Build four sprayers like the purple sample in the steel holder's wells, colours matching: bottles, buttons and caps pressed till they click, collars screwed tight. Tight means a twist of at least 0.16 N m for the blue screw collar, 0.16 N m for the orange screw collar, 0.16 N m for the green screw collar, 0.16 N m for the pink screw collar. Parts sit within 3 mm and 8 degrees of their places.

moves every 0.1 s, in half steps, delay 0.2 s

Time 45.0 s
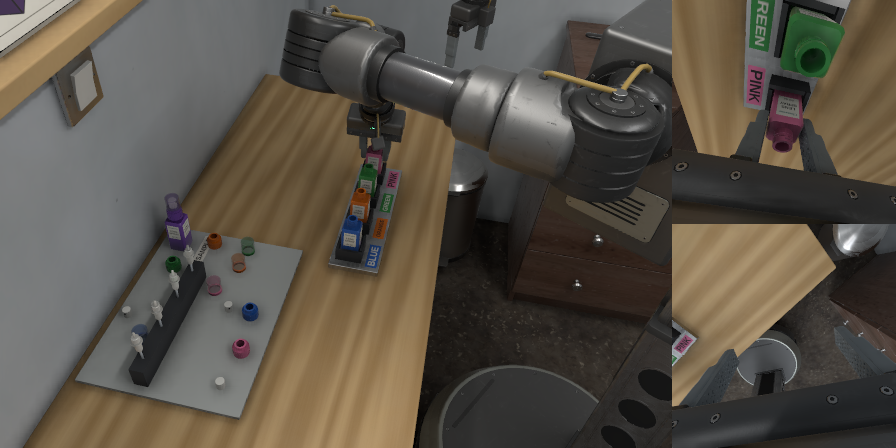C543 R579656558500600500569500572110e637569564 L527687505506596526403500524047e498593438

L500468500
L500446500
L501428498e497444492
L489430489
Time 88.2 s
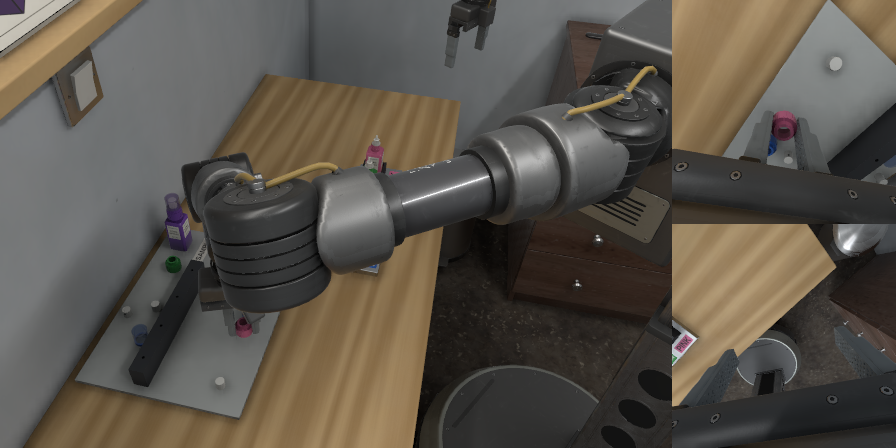C543 R579655558500600500569500573110e637569564 L470687397500600501401500484026e486590345

L561462615498490499500e471474605
L562470618501490498500e476480609
L564474619501490498500
L562476618501490498500
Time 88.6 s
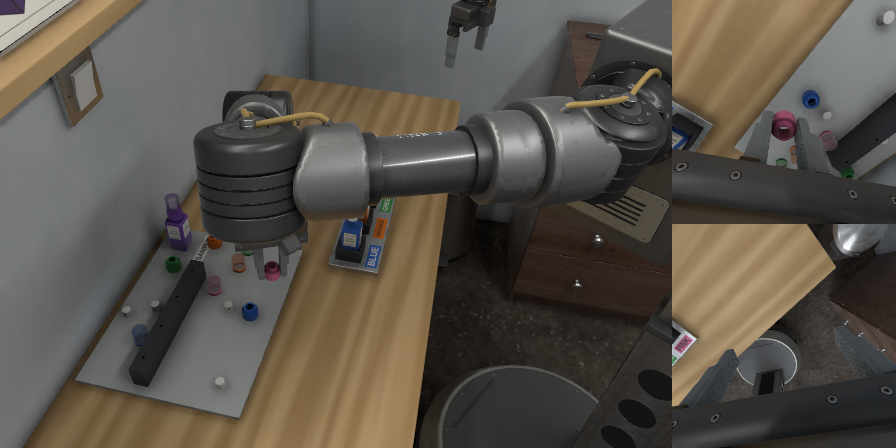C543 R579656558500600500569500572110e637569564 L482678419499600500403499477026e481585364

L562478618500490500500e496484628
L564478619500490500500e507466632
L564476619500492500500e517464634
L562476618500492500500e523474624
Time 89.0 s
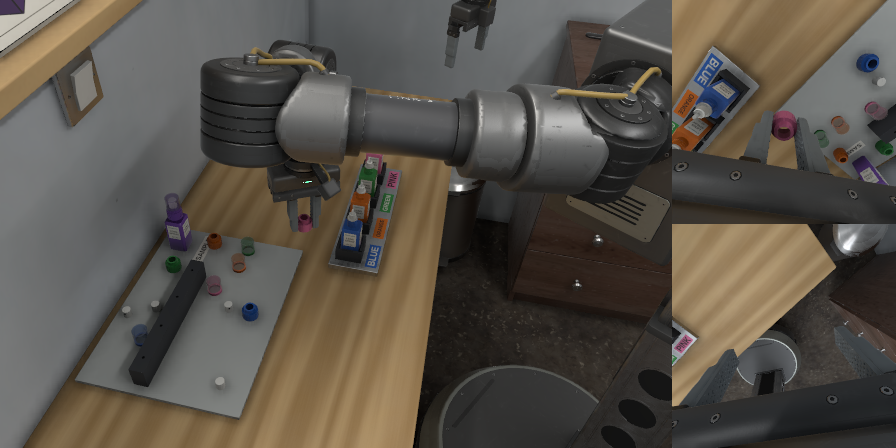C543 R579655558500600500569500573110e637569564 L493674440500600500404500471026e479583383

L562474620503490499500e533484621
L563478616503490499500e540486615
L562478618500490500500
L562478618500492500500e561480617
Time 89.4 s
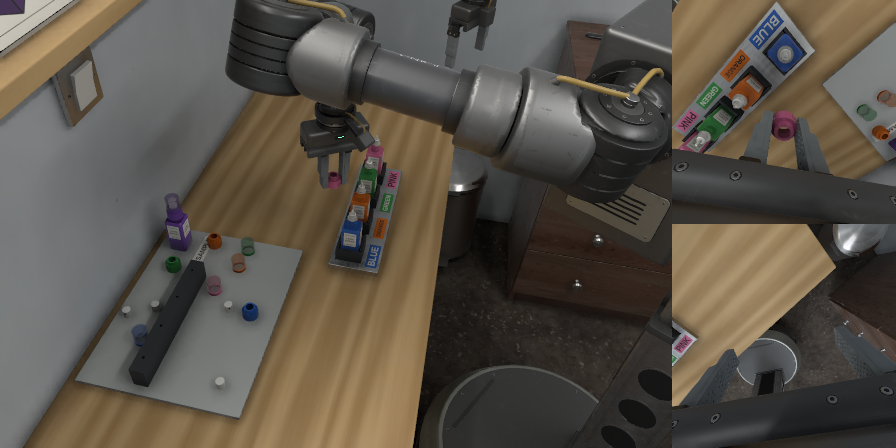C543 R579656558500600500569500572110e637569564 L507669467500600500407500464026e486576415

L563478616500492500500e571472613
L559480610502492501500e572478600
L554488602502492501500
L544502583502492501500
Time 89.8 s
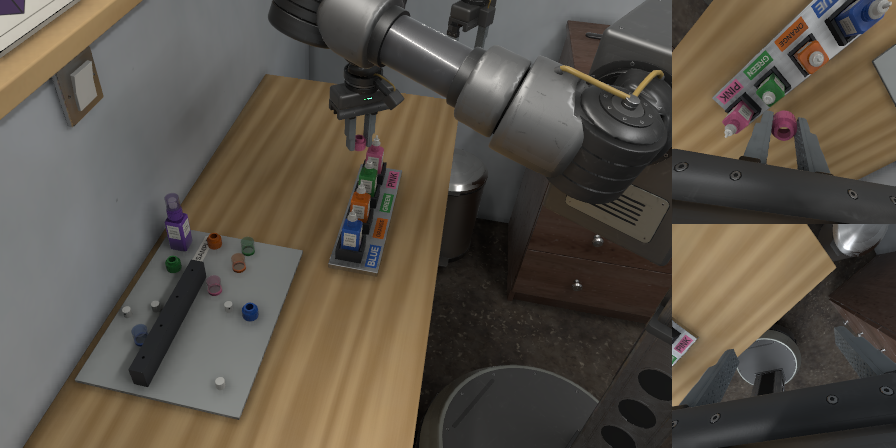C543 R579656558500600500569500573110e637569564 L518665487500600499409500460026e496573432

L533516563
L520524541502496501500
L509524521
L504516506
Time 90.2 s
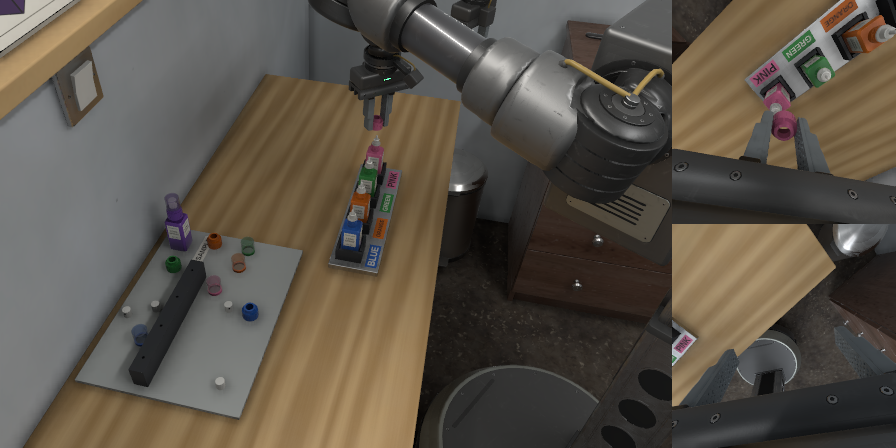C543 R579656558500600500569500573110e637569564 L526666503500600500410500456026e508574448

L500506500
hold
hold
L500500500
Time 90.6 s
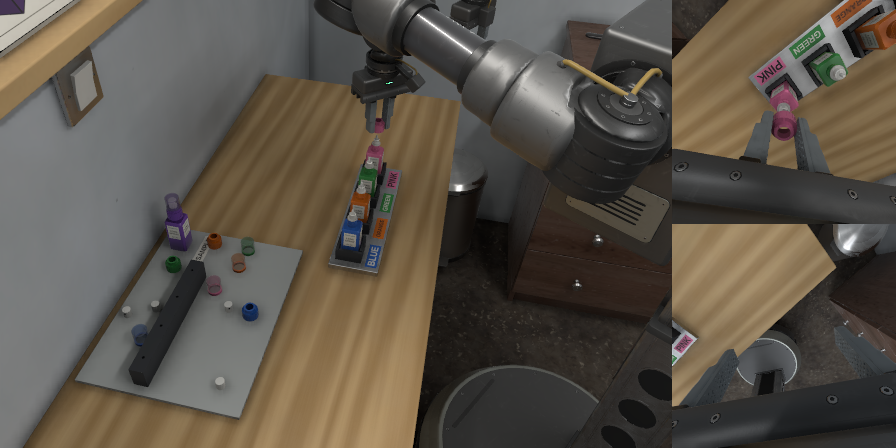C543 R579656558500600500569500573110e637569564 L527669504499600500411500455026e510577450

L500504500
L500518500
L501534498
L501540498
L500536500
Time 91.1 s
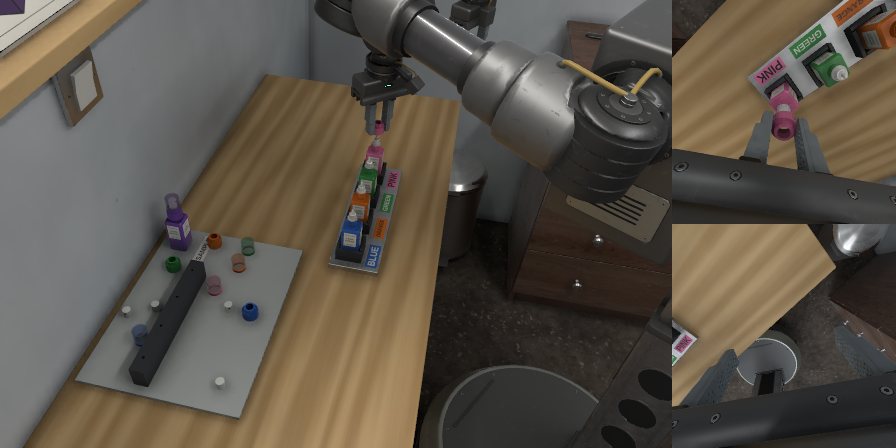C543 R579656558500600500569500573110e637569564 L527671505499600500411500455026e510578451

L500530500
L500524500
L500514500
hold
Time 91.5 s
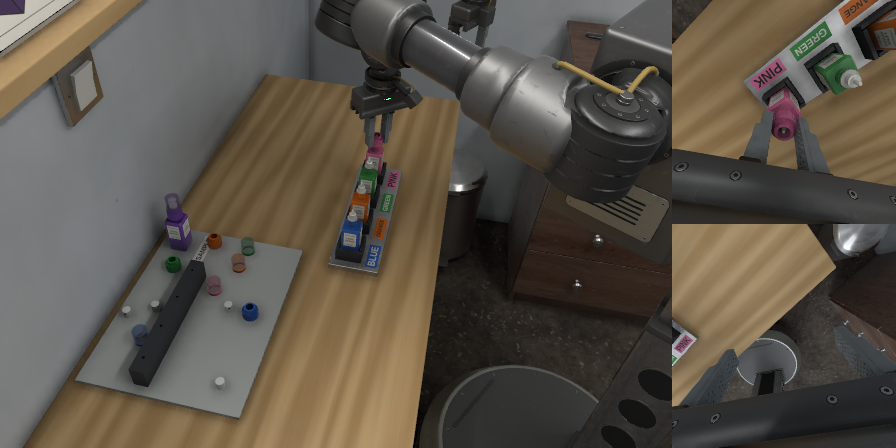C543 R579656558500600500569500573110e637569564 L527679505499600500411499455026e510584452

hold
hold
L500504500498546499500e507486505
L500504500498592499500
L501504498500618500500e514466508
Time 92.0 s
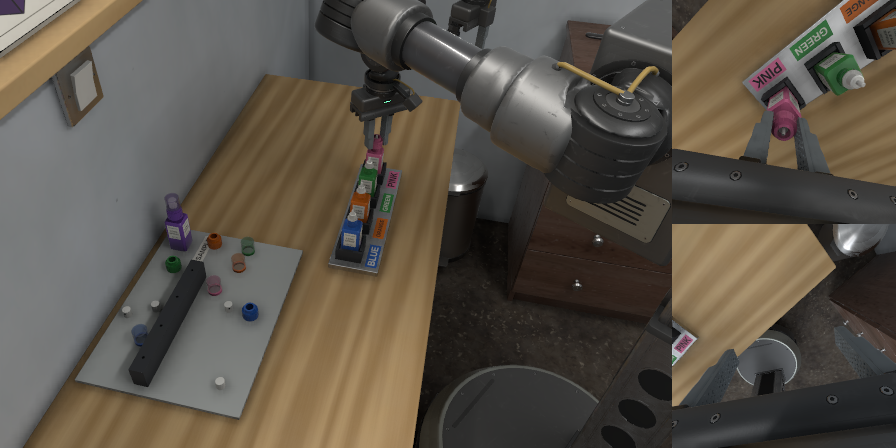C543 R579656558500600500569500573110e637569564 L527679505499600500410500457026e511583452

L500504500500622500500
L500504500498622499500
L500504500498622499500
L500504500500622500500e510488506
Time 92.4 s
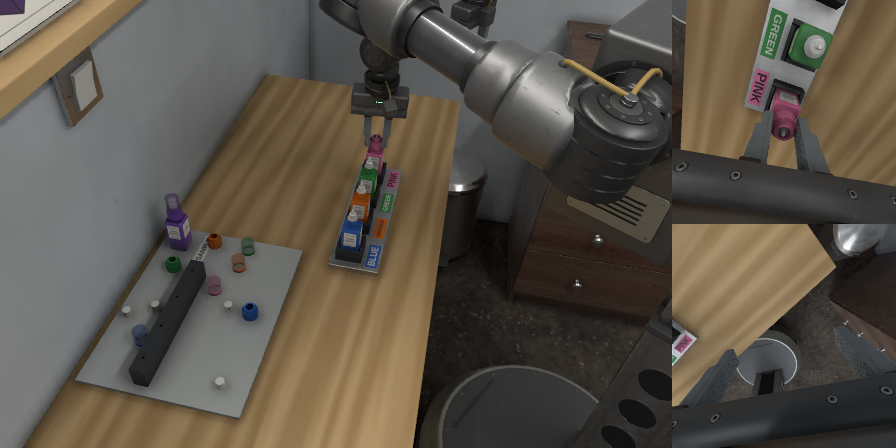C543 R579656558500600500569500573110e637569564 L527679505500600500403500523026e513578453

L500504500500622500500e502496501
L500504500500622500500e500500500
L500504500500622500500e500500500
L500504500500622500500e503504503
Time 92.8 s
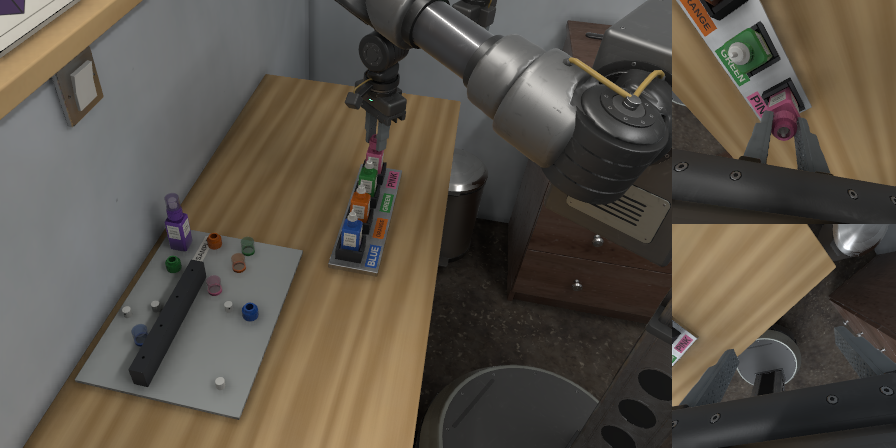C543 R579655558500600500569500573110e637569564 L527679505500600500461500592026e514575454

L500504500499624502500e505500504
L500504500500622500500e502498501
L500504500500622500500e498504499
L502504501500622500500e496508499
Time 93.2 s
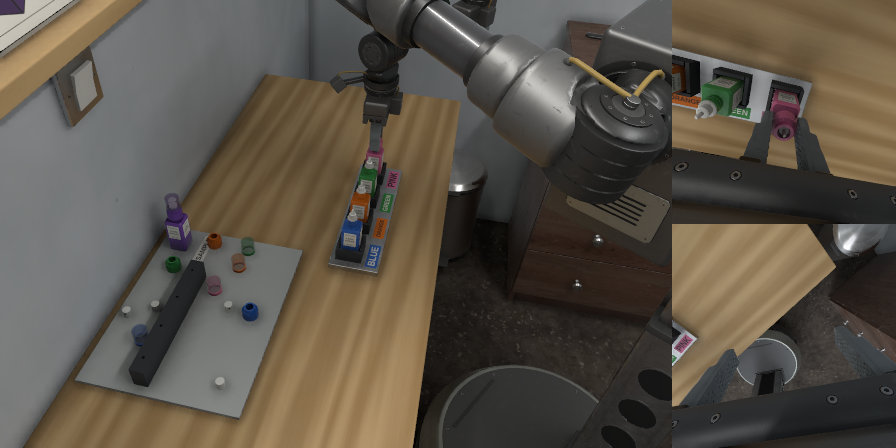C543 R579656558500600500569500573110e637569564 L527679505500600500533500595026e515575454

L502504501500622500500
L500504500500622500500e500500500
L501504498500622500500e496506499
L501504498500622500500e498504499
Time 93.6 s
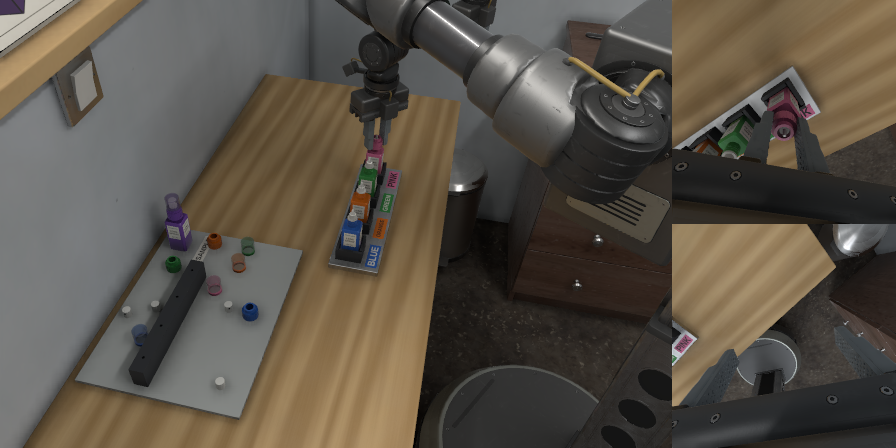C543 R579655558500600500569500573110e637569564 L527679505500600500592500540026e515575454

L501504498500622500500e500500500
L501504498500624500500e500502500
L501504498500622500500e498504499
L501504498500620500500e498504499
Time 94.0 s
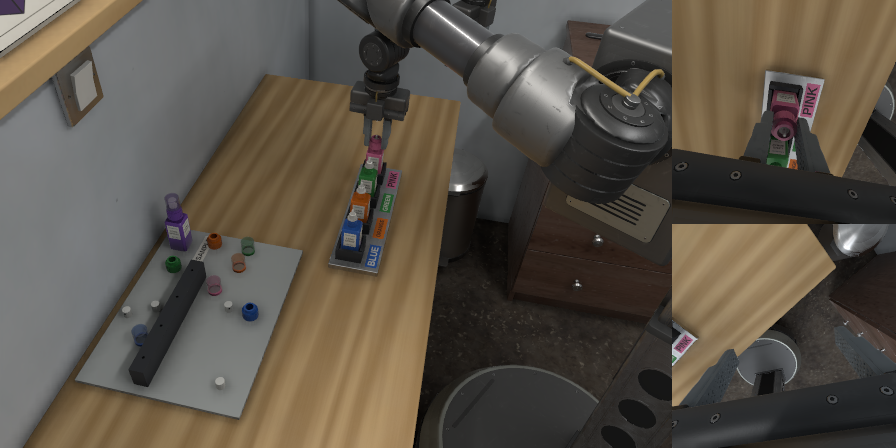C543 R579656558500600500569500573110e637569564 L527680505500600500586500449026e515575454

L501504498500622500500e500500500
L501504498500622500500e502496501
L500504500500616500500
L500504500500574500500
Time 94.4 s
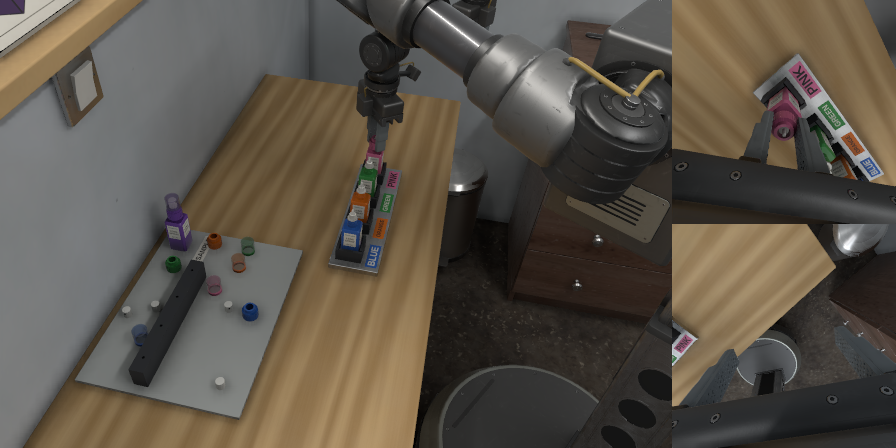C543 R579656558500600500569500573110e637569564 L527680505500600500520500402026e515575454

L500504500500532500500
hold
hold
L500500500
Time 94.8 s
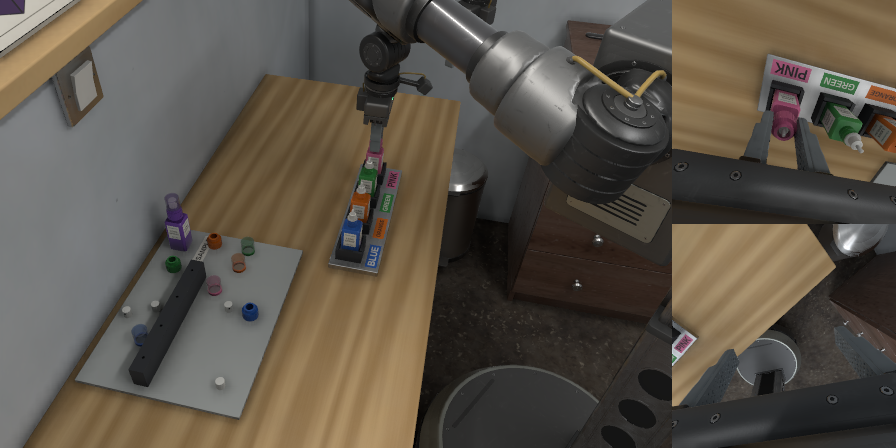C543 R579655558500600500569500573110e637569564 L527680505500600500477500403026e516573455

hold
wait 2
L500500500500500500510
L500500500500500500509
hold
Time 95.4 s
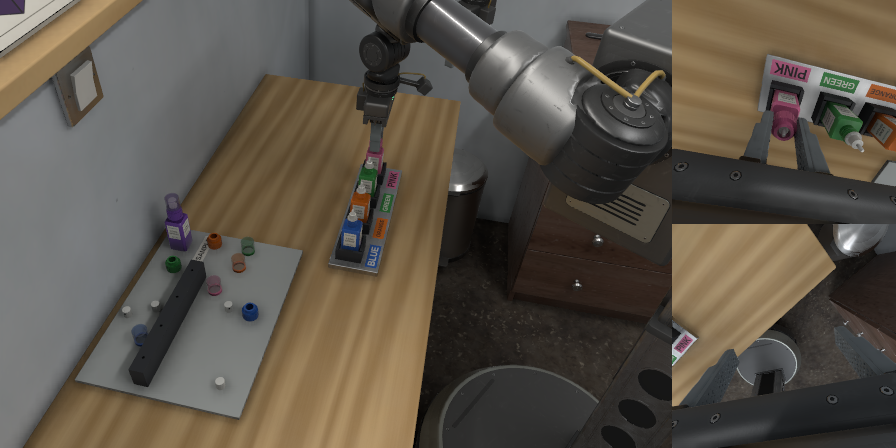C543 R579656558500600500569500573110e637569564 L527680505500600500477500403026e516573455

hold
L500500500500496500500
L500500500500462500500
L500502500500418500500
L500502500500390500500
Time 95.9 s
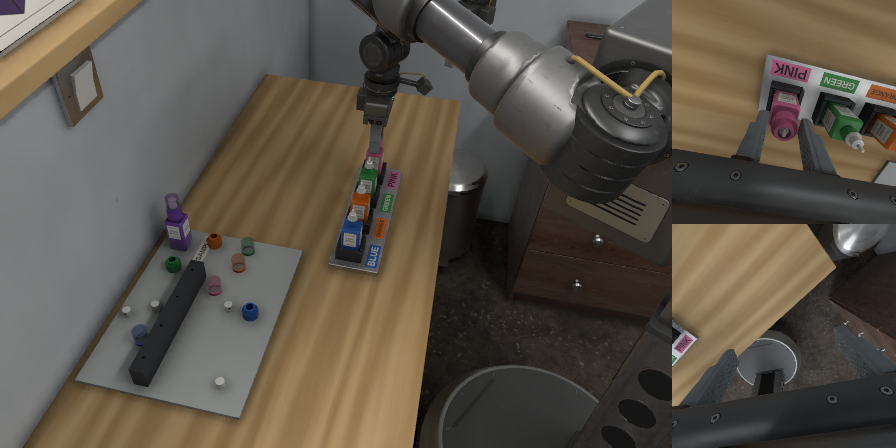C543 R579656558500600500569500573110e637569564 L527680505500600500477500403035e516573455

L501502498500382500500
L500500500500382500500
L500500500502380501500
L500500500500380500500
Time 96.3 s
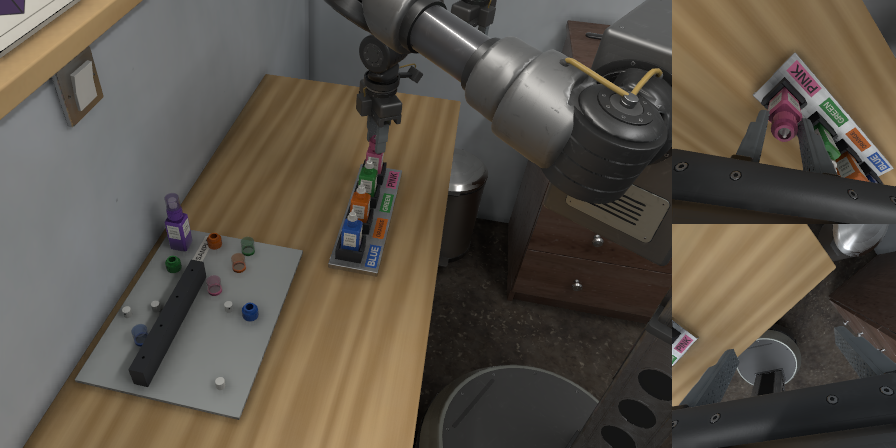C543 R579656558500600500569500573110e637569564 L527680505500600500543500410035e513578454

L500500500500380500500
L500500500500380500500
L501500498500380500500e493520495
L500500500500382500500e496506499
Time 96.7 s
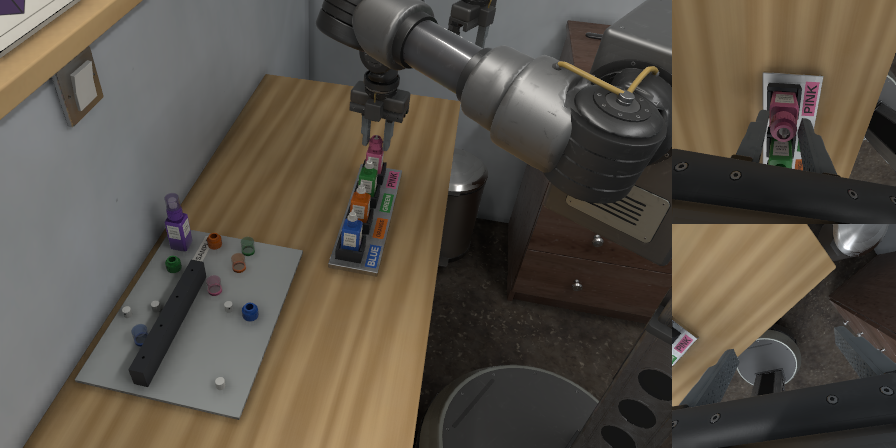C543 R579656558500600500569500573110e637569564 L527680505500600500598500481035e510586452

L500500500500382500500e500498500
L500500500500378500500e498502499
L500498500500380500500e502494501
L500500500500380500500e500498500
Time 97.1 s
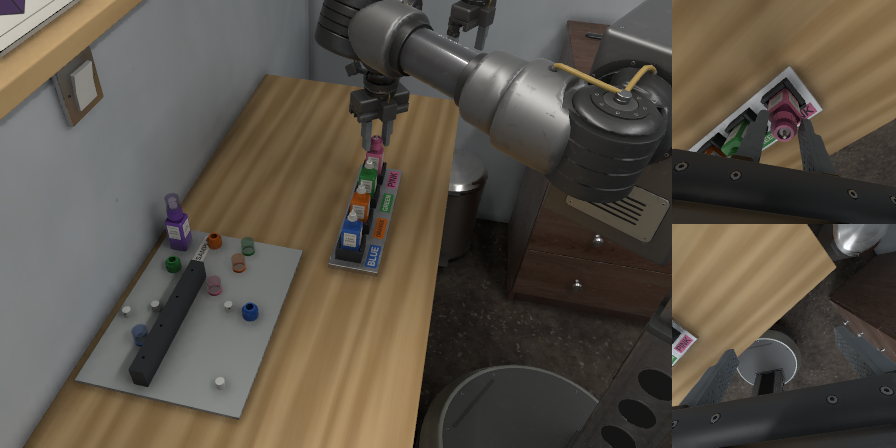C543 R579656558500600500569500573110e637569564 L527680505500600500580500559035e510587451

L501500498500380500500e502496501
L501500498500380500500e500498500
L500498500500380500500e500502500
L501500498500380500500e500502500
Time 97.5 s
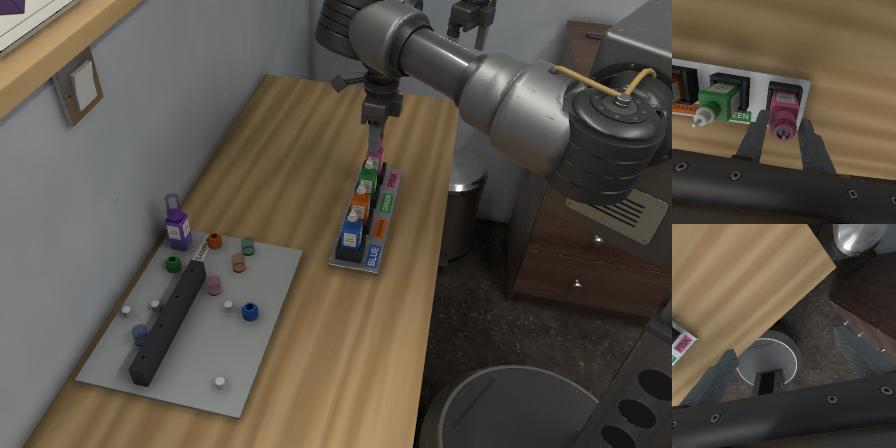C543 R579656558500600500569500573110e637569564 L527680505500600500520500598035e510587451

L499498497500380500500e498496499
L500498500500380500500e502500501
L501500498500380500500e500500500
L503500499500378500500e500504500
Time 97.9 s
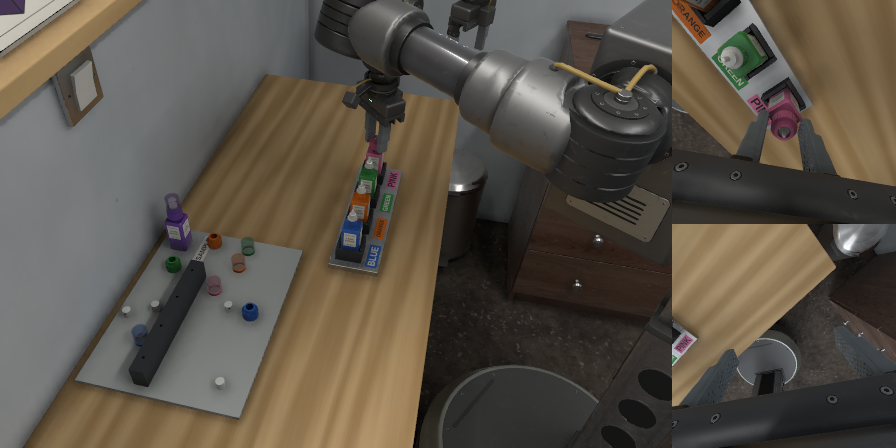C543 R579656558500600500569500573110e637569564 L527680505500600500441500581035e510587451

L500498500501380498500e499498497
L500500500501380498500e498504499
Re500494500 L500500500500382500500e498508499
L500498500500416500500
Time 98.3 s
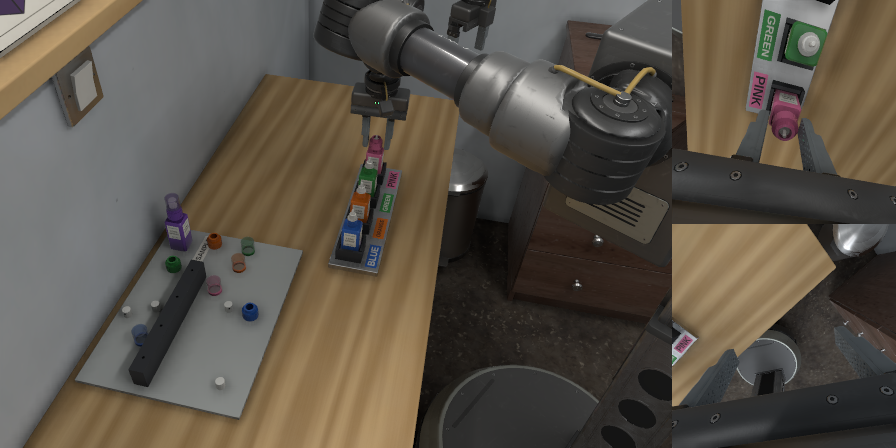C543 R579656558500600500569500573110e637569564 L527680505500600500400500501035e510587451

L501504498500460500500
hold
hold
hold
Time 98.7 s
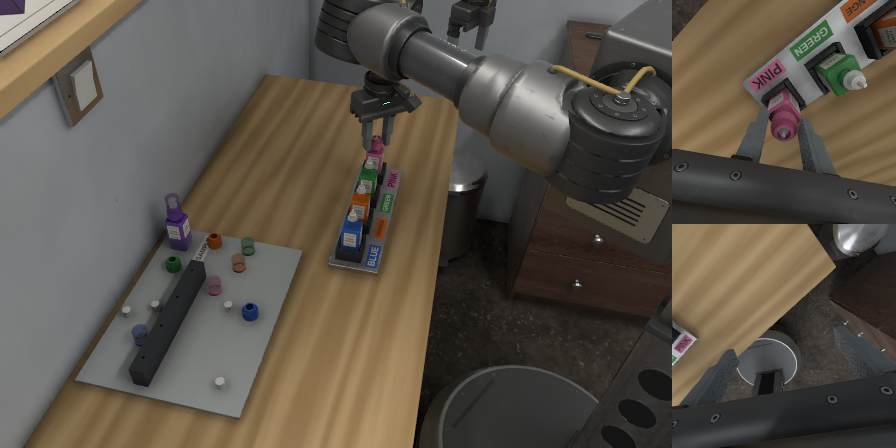C543 R579656558500600500569500572110e637569564 L527680505500600500411500454035e509588451

hold
hold
hold
L499498497
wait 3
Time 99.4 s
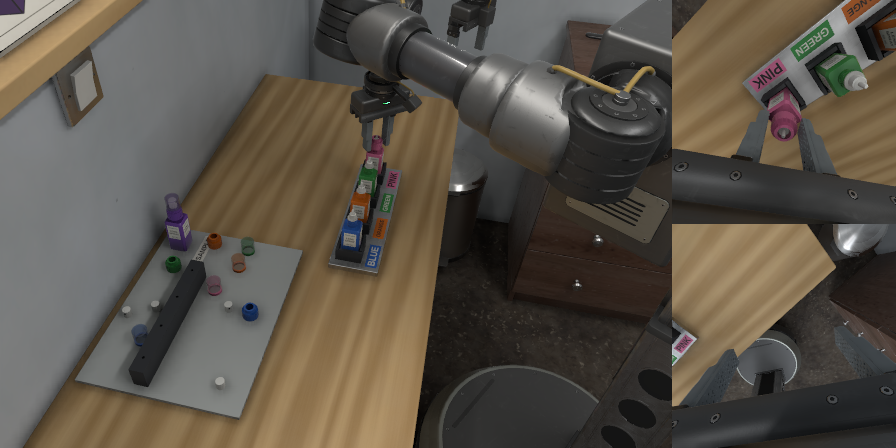C543 R579656558500600500569500573110e637569564 L527680504500600500411500454035e509589451

L502500501500500500487
hold
L500500500
hold
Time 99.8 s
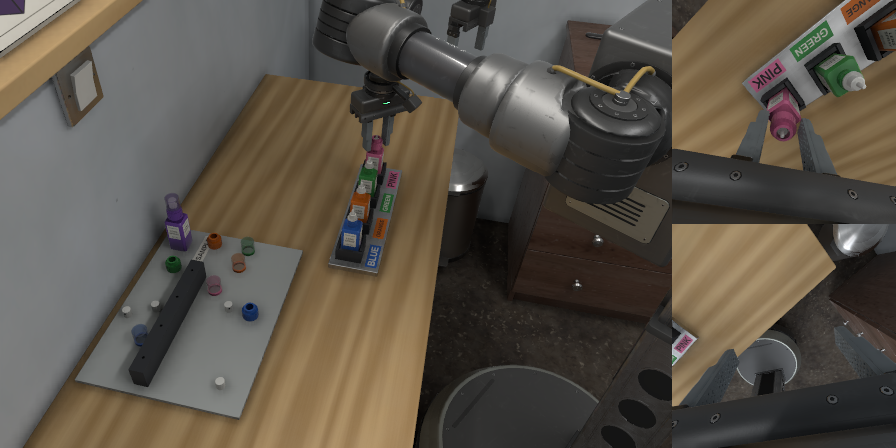C543 R579656558500600500569500573110e637569564 L527680504500600500411500454027e509588451

L500500500500518500500
L500500500500560500500e507478505
L500500500500598500500
L500500500500616500500
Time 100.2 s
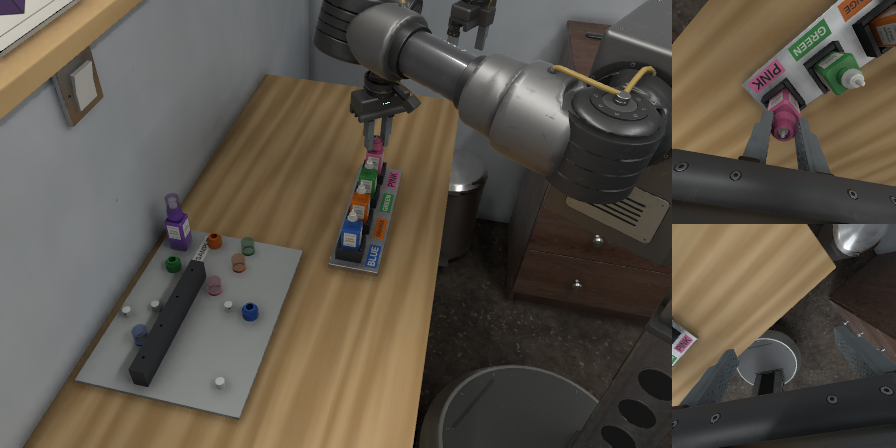C543 R579656558500600500569500573110e637569564 L527680504500600500407500462026e509588451

L500500500500620500500
L500500500500622500500e512468507
L500500500500620500500
L500500500500620500500
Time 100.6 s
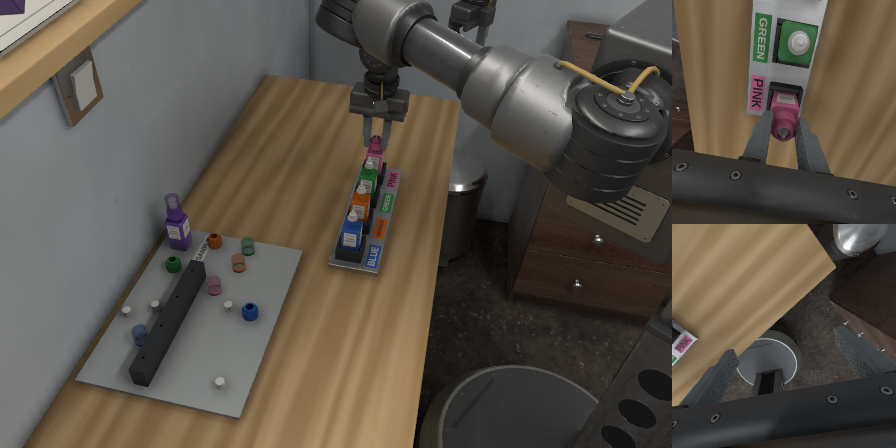C543 R579656558500600500569500573110e637568564 L527680504500600500408500540026e511583452

L500500500499620502500
L501500498499622502500
L503500499498620499500e509492506
L503500499498620499500e502498501
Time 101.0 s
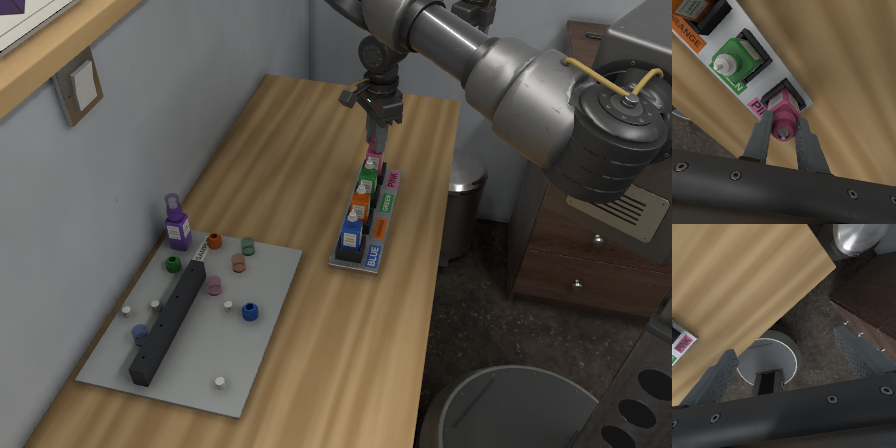C543 R579656558500600500569500573110e637568564 L527680505500600501478499598026e514576454

L503500499500620500500e500500500
L503500499500620500500e500502500
L503500499500620500500e500500500
L501500498500620500500e498502499
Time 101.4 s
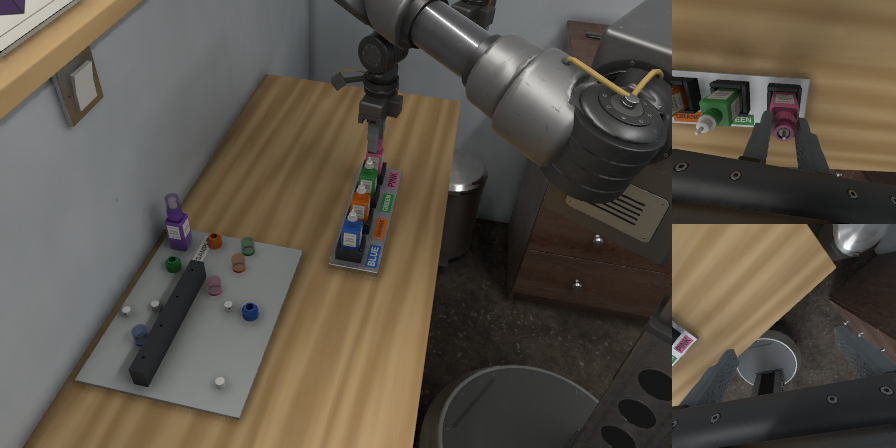C543 R579656558500600500569500573110e637568564 L527680505500600500548500588026e514575454

L501500498500620500500e498502499
L501500496500622500500e500500500
L501500496500620500500e500500500
L501500496500620500500e500500500
